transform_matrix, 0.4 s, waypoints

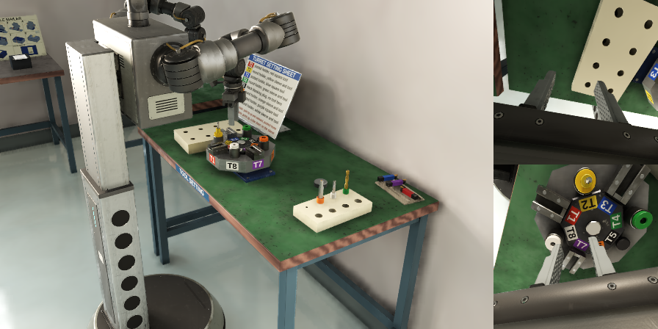R 388 5 201, 1 0 -100, 76 65 1, 39. L 440 399 232, 0 0 -100, -3 -100 0, 58. Base. Camera -513 -1501 889, 48 75 -45, 84 -54 0
right matrix: -0.650 0.760 0.010 0.388 0.760 0.650 0.003 0.005 -0.005 0.010 -1.000 0.201; gripper: 0.039
left matrix: 1.000 -0.027 -0.001 0.440 -0.027 -1.000 -0.004 0.399 -0.001 0.004 -1.000 0.232; gripper: 0.058
base: 0.000 0.000 0.000

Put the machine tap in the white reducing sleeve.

right matrix: -0.724 0.690 0.004 0.432 0.690 0.724 -0.001 -0.151 -0.004 0.002 -1.000 0.187
left matrix: 1.000 -0.027 0.000 0.440 -0.027 -1.000 -0.003 0.399 0.000 0.003 -1.000 0.232
